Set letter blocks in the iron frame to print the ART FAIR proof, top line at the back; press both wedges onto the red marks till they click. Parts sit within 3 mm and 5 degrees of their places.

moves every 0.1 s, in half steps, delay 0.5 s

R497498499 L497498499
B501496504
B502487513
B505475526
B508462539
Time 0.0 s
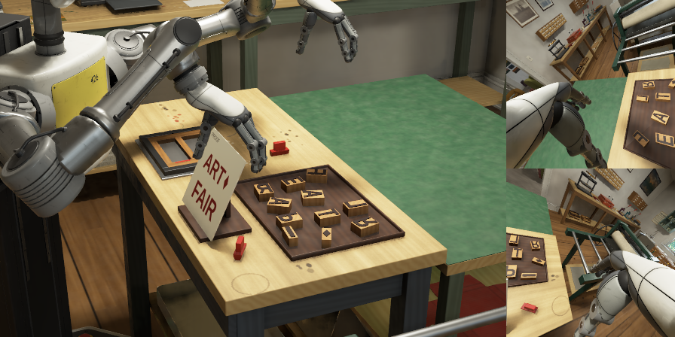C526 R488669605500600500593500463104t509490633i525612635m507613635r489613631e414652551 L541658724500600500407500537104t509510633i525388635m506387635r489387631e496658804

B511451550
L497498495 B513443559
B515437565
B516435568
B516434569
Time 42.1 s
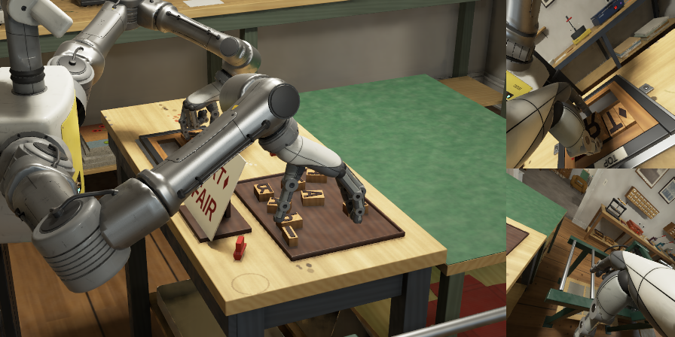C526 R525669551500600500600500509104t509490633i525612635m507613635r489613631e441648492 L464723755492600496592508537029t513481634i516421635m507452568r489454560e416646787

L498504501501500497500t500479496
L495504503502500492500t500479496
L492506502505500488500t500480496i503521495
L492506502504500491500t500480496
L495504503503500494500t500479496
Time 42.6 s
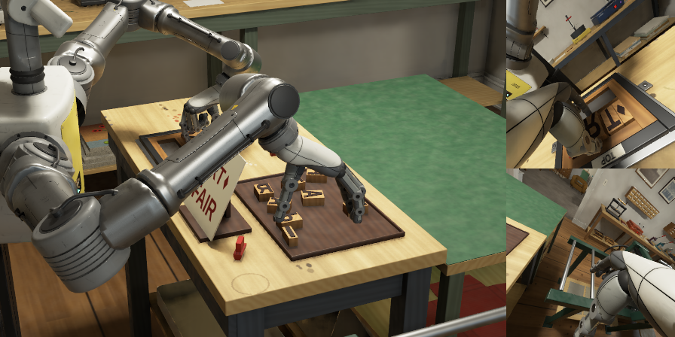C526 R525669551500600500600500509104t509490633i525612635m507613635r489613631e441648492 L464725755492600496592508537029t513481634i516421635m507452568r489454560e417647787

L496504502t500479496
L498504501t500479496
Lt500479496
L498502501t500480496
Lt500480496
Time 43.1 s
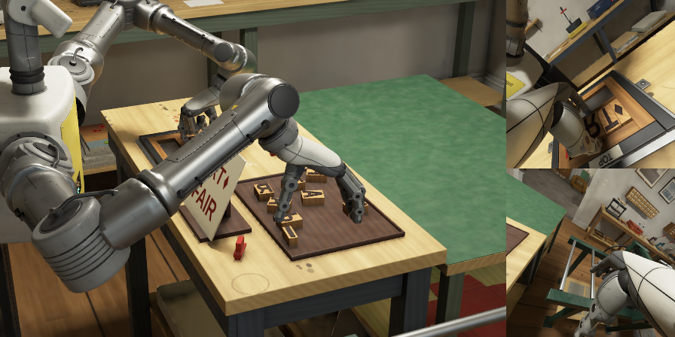C526 R525669551500600500600500509104t509490633i525612635m507613635r489613631e441648492 L463727756498600499593502538029t513481634i516421635m507452568r489454560e414646788

Lt500480496
Lt500487498i502514498
Lt500497500i501503500
L500500500t500501500i500499500
L501500502
L501500502t500501500i500499500
L502500499t500501500
L502498499t499504500i500498500
Lt499505500i500498500
L500494500i500498500
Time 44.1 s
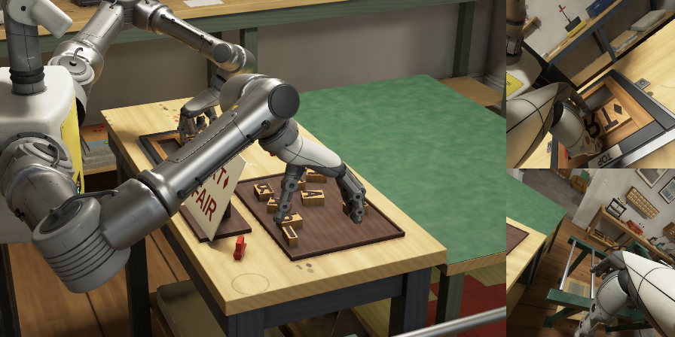C526 R525669551500600500600500509104t509490633i525612635m507613635r489613631e441648492 L463727756499600500593501538031t513482634i516419636m507452568r489454560e413646788

L498484501t500502500
L499474498
L506468490502502499500t500499500m500500501r500500501
L517466477500504500500m500501506r500502505
L535466460500506500500t500498500m500502508r500501506
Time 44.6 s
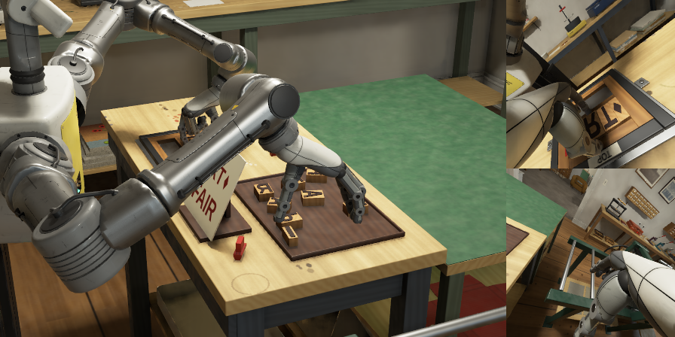C526 R525669551500600500600500509104t509490633i525612635m507613635r489613631e441648492 L464727756499600500593501537035t513484634i516415636m507452568r489454560e414646788

L555472443500506500500m500502508r500501506e570502483
L570484424500508500500m500500506r500501506e597510473
L580494412500510500500m500499504r500501505e610516463
L584498407500512500500m500499503e616522453
L586498406499512498500e614524445
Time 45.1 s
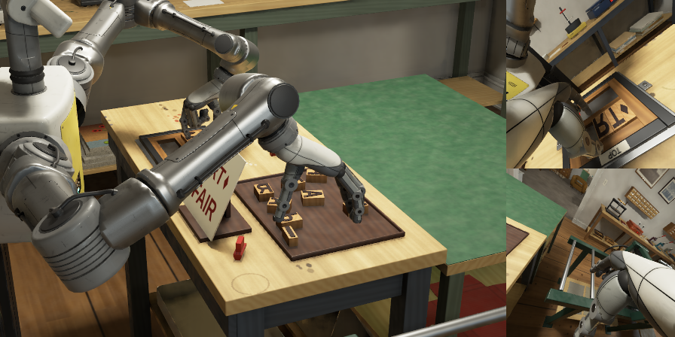C526 R525669551500600500600500509104t509490633i525612635m507613635r489613631e441648492 L467720753500600500593500536036t513485634i516415636m507452571r489455563e414645787

L586498406499512498500e613520435
L586498406499512498500e608516426
L586500406499512498500
L586500406499512498500
L586500406498512496500
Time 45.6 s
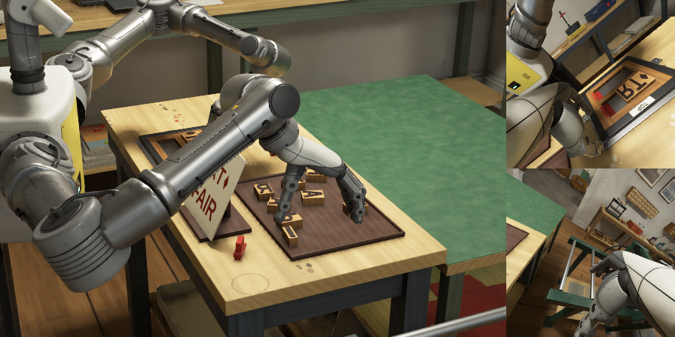C526 R525669551500600500600500509104t509490633i525612635m507613635r489613631e441648492 L486717733499600501596501528034t513484634i516415636m507453580r489456571e438648780

L587498408498510496500e586514394
L585500409499510498500e581500381
L581500411501510497500e571494375
L571498421500510496500e556498385
L555500438500508496500e540498401
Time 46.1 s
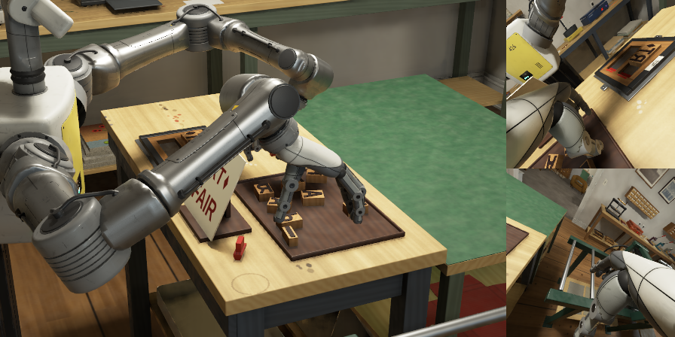C526 R525669551500600500600500509104t509490633i525612635m507613635r489613631e441648492 L509717708498600500598502517034t513484634i516415636m507453580r489456571e464653761

L538500461500506496500e527494424
L523498479501504497500e515498449
L510498493499502498500e507496471
Le502500487
hold
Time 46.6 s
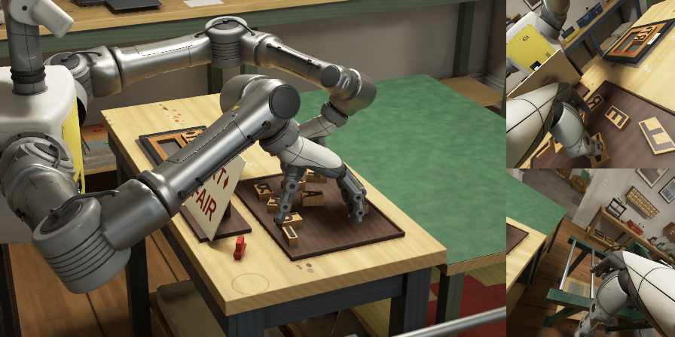C526 R525669550500600500600500509104t509490633i525612635m507613635r489613631e441648492 L529717685499600500600501509034t513484634i516415636m507453580r489456571e483653732

L497498504
L497502504t500502500i501497500
L496512502t500503500i501496500
L498524501
L498530501
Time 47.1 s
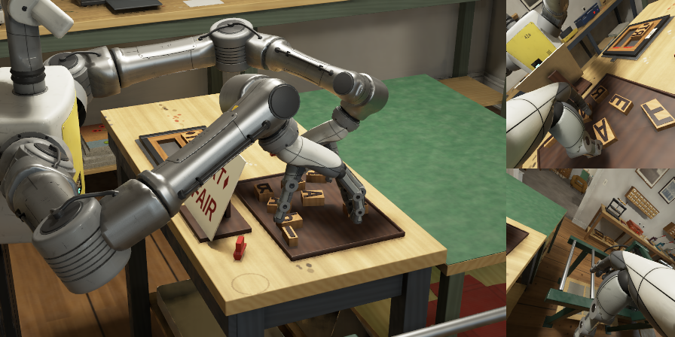C526 R525669551500600500600500509104t509490633i525612635m507613635r489613631e441648492 L534717681499600500600501506034t513484634i516415636m507453580r489456571e487652721

L498532501
L496530502
L496524502
L497516504
L497510504
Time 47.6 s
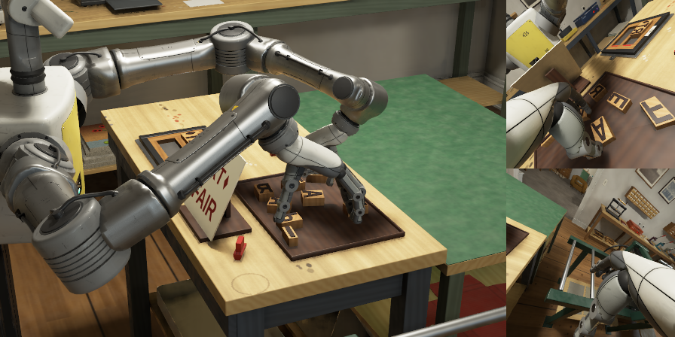C526 R525669551500600500600500509104t509490633i525612635m507613635r489613631e441648492 L534721681500600500600500506038t512487634i517411636m507453580r489456571e487654721

hold
L498500501
hold
hold
hold
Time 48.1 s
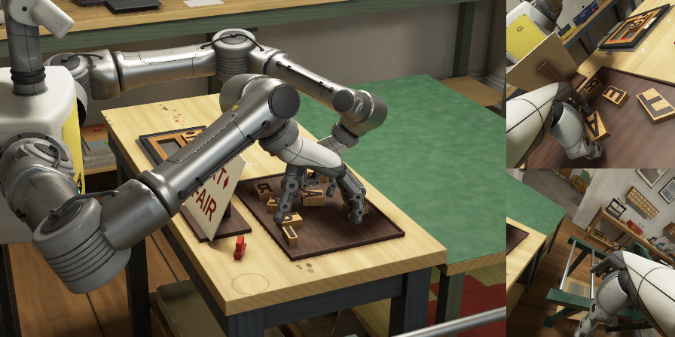C526 R525669551500600500600500509104t509490633i525612635m507613635r489613631e441648492 L534727681500600500600500506039t512487634i517411636m507453580r489456571e487658721

hold
L495498503
hold
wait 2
Lt500498500i499502500
Lt501494500i500505500
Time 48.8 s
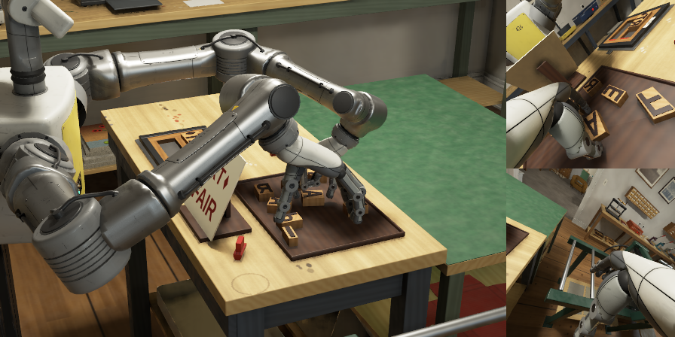C526 R525669551500600500600500509104t509490633i525612635m507613635r489613631e441648492 L534728681500600500600500506039t512487634i517411636m507453580r489456571e487659721

Lt502491500i500509500
Lt501491500i500510500
Lt501492500i500511500
Lt499499499i500505499
Lt500491498i501512497m500500497r500500498
Lt501483496i503519495r500500497
L499494503t501480496i502518496m500500496r500500497
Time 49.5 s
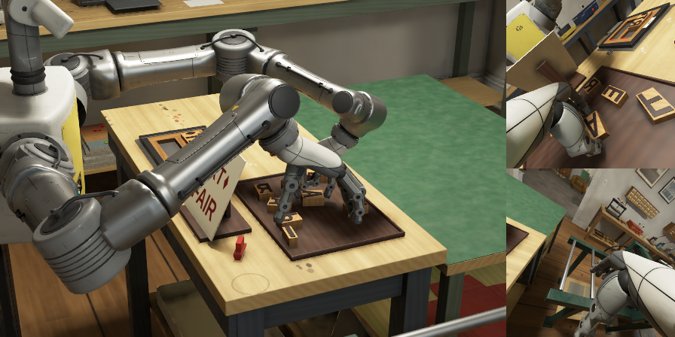C526 R525669551500600500600500509104t509490633i525612635m507613635r489613631e441648492 L534728681500600500600500506030t513481634i516417636m507453580r489456571e487658721

L497480504t501478496i502519496m500500497r500500497
L494462506t502479496m500500497r500500497e497476499
L484442513500498500500t501479496m500500497r500500497
L471436527500496500500t501479496i502520496m500500497r500499497
L452452546501494502500t501479496m500500497r500499497
L435474565499492503500t501479496m500500497r500499497e462472582
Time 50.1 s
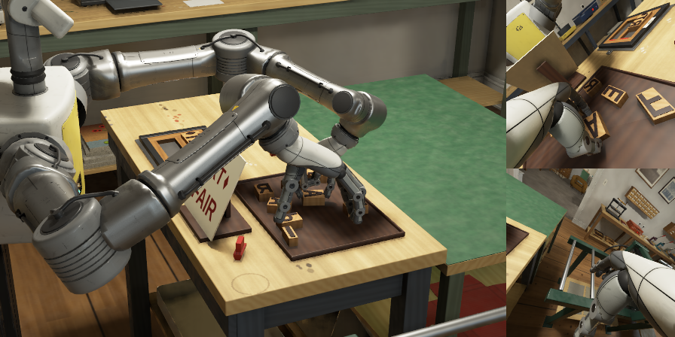C526 R525669551500600500600500509104t509490633i525612635m507613635r489613631e441648492 L534728681500600500600500506028t513481634i517420635m507453577r489456568e487658721

L420490579498490505500t501479496m500500497r500499497
L411494587498488505500t501479496m500500497
L404498592498486505500t501479496m500499498r500499499
L404498592498486505500t501479496m500499498e422486596
L406500592498486505500t501479496e418486588
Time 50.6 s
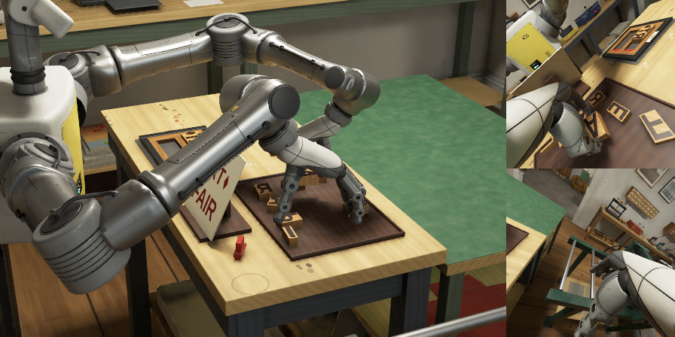C526 R525669550500600500600500509104t509490633i525612635m507613635r489613631e441648492 L529716686500600500600500508028t513481634i516420635m507453572r489455563e483650730

L406500592498486505500t501479496e414488581
L406500592498488505500t501479496e410490573
L406500592498488505500t501479496
L406500592500488504500t501479496
L407500589500486504500t501479496
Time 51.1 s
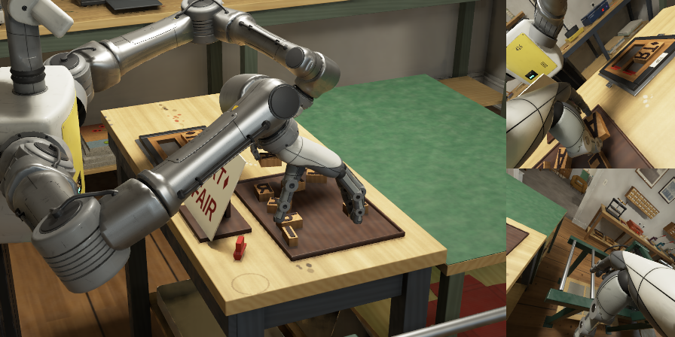C526 R525669551500600500600500509104t509490633i525612635m507613635r489613631e441648492 L505714710498600499598503520028t513481634i516420635m507452568r489454561e461644762

L415500582500488504500t501479496
L427504571498490505500t501479496
L448514551500494504500t501479496
L465524532500496504500t501479496
L483524516t501479496
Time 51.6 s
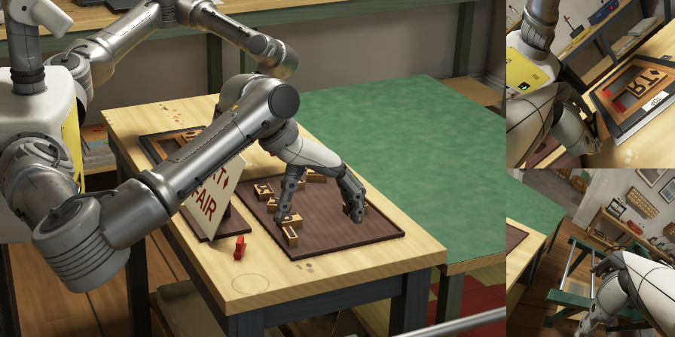C526 R525669551500600500600500509104t509490633i525612635m507613635r489613631e441648492 L484715730495600498595505529028t513481634i516420635m507452567r489454561e441641777

L492518507t501479496
Lt501479496
L497502499t501479496
Lt501479496
Lt501479496
